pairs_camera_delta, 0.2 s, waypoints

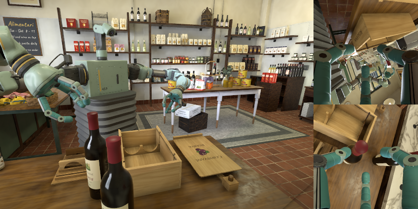R -231 9 487, 66 67 33, 21 25 -94, 62, tips 0 -39 147, 34 19 147, -34 20 146. L 69 27 993, -47 73 -49, 84 21 -50, 49, tips 0 33 146, 28 -16 146, -28 -17 146. Base. Camera 1282, 0 -96 -27

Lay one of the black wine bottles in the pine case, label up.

R: position x=-26 y=+23 z=+3 rotation rx=+0.9 ry=+2.0 rz=-1.6 grip=+1 thumb thumb_x=+0 thumb_y=+0 thumb_z=+0 index index_x=+0 index_y=+0 index_z=+1 middle middle_x=+0 middle_y=+0 middle_z=+1 | L: position x=+0 y=+0 z=+0 grip=+1 thumb thumb_x=+0 thumb_y=+0 thumb_z=+0 index index_x=+0 index_y=-1 index_z=+0 middle middle_x=+0 middle_y=+0 middle_z=+0 | base forward=+0 left=+0 turn_left=+0.0
